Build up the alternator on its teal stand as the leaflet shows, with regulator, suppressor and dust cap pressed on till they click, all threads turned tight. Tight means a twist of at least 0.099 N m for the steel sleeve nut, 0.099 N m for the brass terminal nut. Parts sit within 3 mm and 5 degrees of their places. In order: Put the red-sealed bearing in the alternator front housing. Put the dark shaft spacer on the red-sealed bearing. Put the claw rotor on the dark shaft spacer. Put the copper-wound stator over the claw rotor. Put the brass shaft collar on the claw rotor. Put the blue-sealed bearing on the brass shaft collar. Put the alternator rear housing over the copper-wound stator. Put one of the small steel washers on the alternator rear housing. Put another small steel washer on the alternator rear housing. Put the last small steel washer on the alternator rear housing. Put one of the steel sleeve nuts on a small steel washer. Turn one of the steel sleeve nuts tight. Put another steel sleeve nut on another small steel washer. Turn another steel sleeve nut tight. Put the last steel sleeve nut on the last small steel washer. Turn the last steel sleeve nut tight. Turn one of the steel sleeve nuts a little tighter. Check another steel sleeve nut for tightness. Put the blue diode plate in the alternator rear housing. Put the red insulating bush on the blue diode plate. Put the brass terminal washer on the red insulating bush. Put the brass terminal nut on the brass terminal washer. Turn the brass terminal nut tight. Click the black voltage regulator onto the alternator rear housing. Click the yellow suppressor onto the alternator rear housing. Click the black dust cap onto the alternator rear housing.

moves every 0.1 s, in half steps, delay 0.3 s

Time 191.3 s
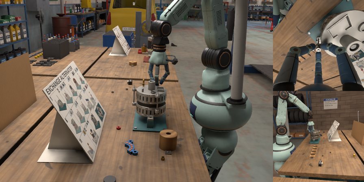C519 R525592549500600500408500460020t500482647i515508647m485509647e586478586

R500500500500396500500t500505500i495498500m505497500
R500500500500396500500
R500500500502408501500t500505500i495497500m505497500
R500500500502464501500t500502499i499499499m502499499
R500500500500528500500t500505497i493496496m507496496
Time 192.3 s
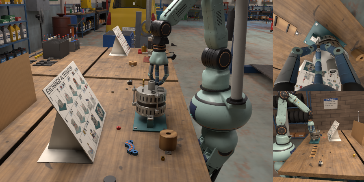C519 R525592549500600500493500400010t500487646i511506646m489506647e586478586

R500498500498606499500
R500498500498606499500
R500498500500606500500
R500498500500606500500
R500498500500606500500
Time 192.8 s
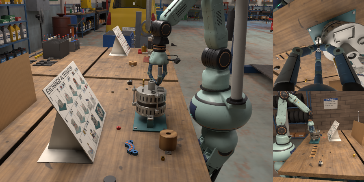C519 R525593549500600500413500450008t500488646i510506646m489506646e586478586

R500498500498606499500
R500498500498606499500
R500498500500606500500
R500498500500606500500
R500498500500606500500
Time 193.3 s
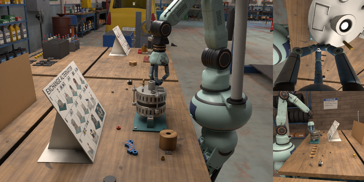C519 R525593549500600500411500545008t500488646i510506646m489506646e586478586

R500498500500606500500
R500498500500606500500
R500498500500598500500
R500498500500562500500
hold
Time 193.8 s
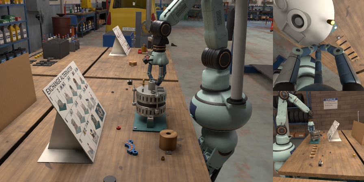C519 R525593549500600500489500599008t500488646i510506646m489506646e585478586

hold
Ri487491491m515493491
hold
hold
R500496500
hold
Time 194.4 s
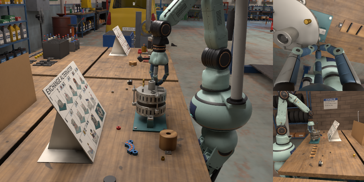C519 R525593549500600500535500594008t500488646i510506646m489506646e585478586

R500496500
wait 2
Rt500505497i493496496m508496496
Rt500499500i499500500m501500500
Rt500498500i502501500m498501500
Rt500496500i503502500m497502500
Rt500494500i505503499m495503499
Ri505502500
Rm497502500
hold
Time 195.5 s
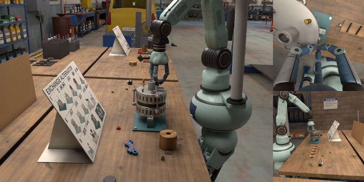C519 R525592549500600500534500594015t500484646i513508646m486507647e586478586

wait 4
R500502500
hold
hold
hold
R500480500499488502500t500498500i502501500m498501500
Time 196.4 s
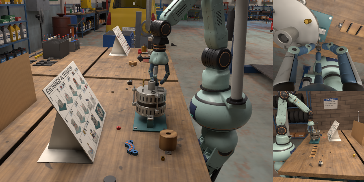C519 R525592549500600500534500594023t500480646i517509646m483509646e586478586

R499458502499474502500
R496446509500460500500m499501500
R488448519501448498500
R468480539501440498500
R451518559500436500500
R441540571502436501500
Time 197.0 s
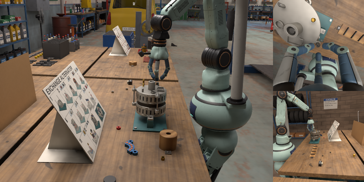C519 R525585549500600500517500599027t500479646i519510646m481510646e590477589

R440544574502436501500
R442544575502436501500
R442544575501436503500
R440546574501436503500
R440546574502436501500
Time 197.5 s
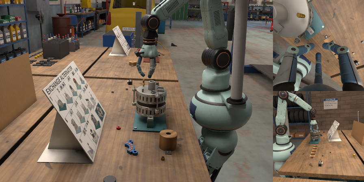C519 R513588565501600499460501592027t500478646i519510646m482511646e583479589

R440546574502436501500
R440546574501436503500
R440546574501436503500
R440544574502436501500
R441544572502436501500
